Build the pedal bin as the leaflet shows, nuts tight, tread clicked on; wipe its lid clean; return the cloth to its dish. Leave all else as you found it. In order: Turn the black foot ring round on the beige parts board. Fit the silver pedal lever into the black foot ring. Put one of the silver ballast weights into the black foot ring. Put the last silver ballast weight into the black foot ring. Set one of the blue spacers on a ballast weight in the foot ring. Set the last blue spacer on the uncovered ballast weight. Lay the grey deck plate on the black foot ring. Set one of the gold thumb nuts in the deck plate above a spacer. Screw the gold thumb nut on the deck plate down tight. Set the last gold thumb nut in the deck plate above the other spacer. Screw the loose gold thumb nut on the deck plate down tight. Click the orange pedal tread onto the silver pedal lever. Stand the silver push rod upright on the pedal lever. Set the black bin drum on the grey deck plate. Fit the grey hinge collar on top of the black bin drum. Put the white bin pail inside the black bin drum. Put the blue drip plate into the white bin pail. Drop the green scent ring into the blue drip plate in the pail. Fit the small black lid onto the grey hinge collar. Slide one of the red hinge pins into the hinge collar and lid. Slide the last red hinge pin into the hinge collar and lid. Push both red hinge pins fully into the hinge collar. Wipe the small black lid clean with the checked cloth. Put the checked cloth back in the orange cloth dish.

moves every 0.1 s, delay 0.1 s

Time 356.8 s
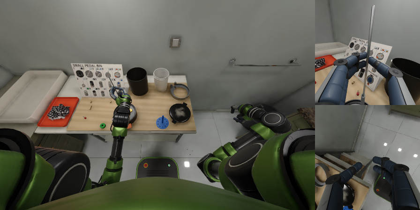C558 R625651325515594531545522413024t500479645i512520646m488520646e568655253 L432629361438500579579500562000t500509645i512492646m488492646e443654223 E500558

hold
L499502498
hold
L499502499
hold
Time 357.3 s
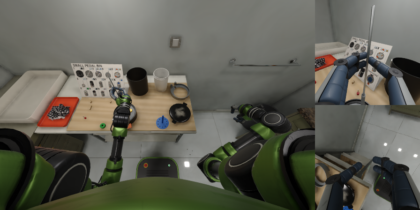C558 R625651325515594531545522413024t500479645i512520646m488520646e568655253 L432630361438500579579500562000t500509645i512492646m488492646e443653223 E500558

L499501499
L499501499
hold
L500501498
L500501498
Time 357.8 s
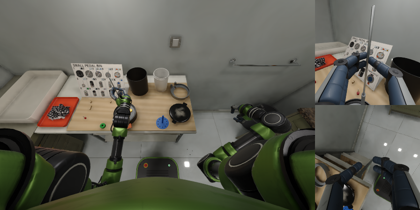C558 R625651325515594531545522413024t500479645i512520646m488520646e568655253 L431631361438500579579500562000t500509645i512492646m488492646e443653223 E500558

hold
L499501499
L499501499
L499502499
hold
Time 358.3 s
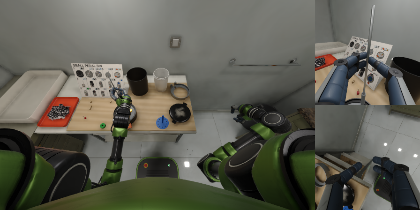C558 R625651325515594531545522413024t500479645i512520646m488520646e568655253 L432631361438500579579500562000t500509645i512492646m488492646e443653223 E500558

L499502499
hold
L500502499
hold
L500501498
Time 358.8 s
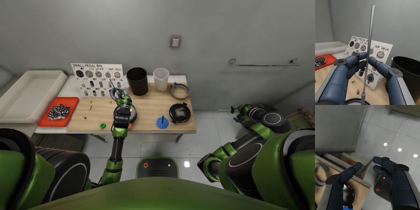C558 R625651325515594531545522413024t500479645i512520646m488520646e568655253 L431632361438500579579499562000t500509645i512492646m488492646e443653223 E500558

L499501498
L499501498
L499502499
hold
hold
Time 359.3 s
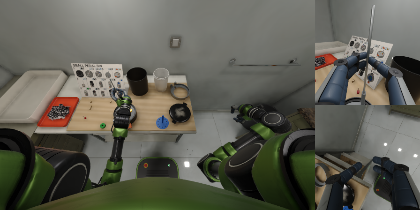C558 R625651325515594531545522413024t500479645i512520646m488520646e568655253 L432633361438500579579500562000t500509645i512492646m488492646e442653222 E500558

L500501499
hold
L500501499
L499501498
L499502498
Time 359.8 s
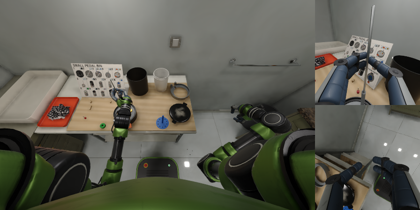C558 R625651325515594531545522413024t500479645i512520646m488520646e568655253 L432634361438500579579500562000t500509645i512492646m488492646e442653222 E500558

hold
L499502499
hold
L499501499
L500501499
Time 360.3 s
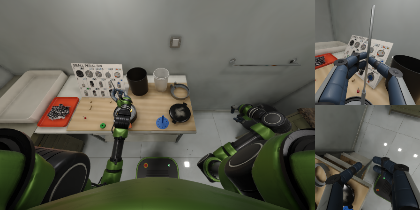C558 R625651325515594531545522413024t500479645i512520646m488520646e568655253 L432634361438500579579500562000t500509645i512492646m488492646e442653222 E500558

L500501499t500482491i500516492m500516492
L500502498
hold
L499502498
hold
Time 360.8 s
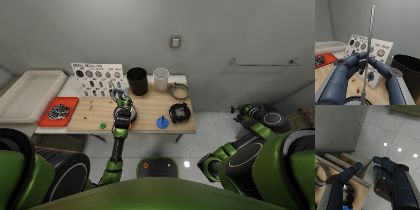C558 R625651325515594531545522413024t500479645i512520646m488520646e568655253 L432635361438500579579499562000t500509645i512492646m488492646e442653222 E500558

L499501499
L499501499
L499501499
L499501499
L500502499
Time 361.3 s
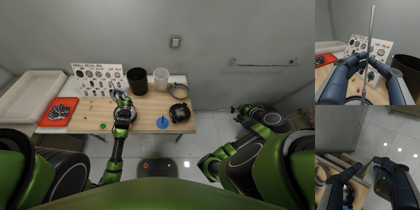C558 R625651325515594531545522413024t500479645i512520646m488520646e568655253 L431636361438500579579500562000t500509645i512492646m488492646e442653222 E500558

hold
L500502499
hold
L499501498
L499501498
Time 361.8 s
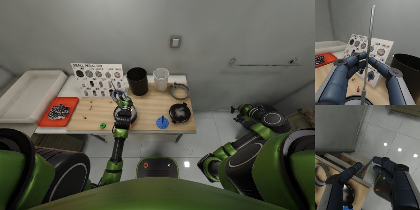C558 R625651325515594531545522413024t500479645i512520646m488520646e568655253 L432637361438500579579500562000t500509645i512492646m488492646e442653221 E500558

hold
L499501499
L499502499
hold
L500502499
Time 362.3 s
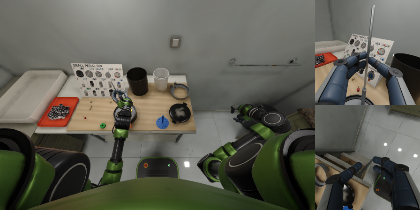C558 R625651325515594531545522413024t500479645i512520646m488520646e568655253 L431637361438500579579500562000t500509645i512492646m488492646e442653221 E500558

hold
L500501499
L499501499
L499501499
L499501499
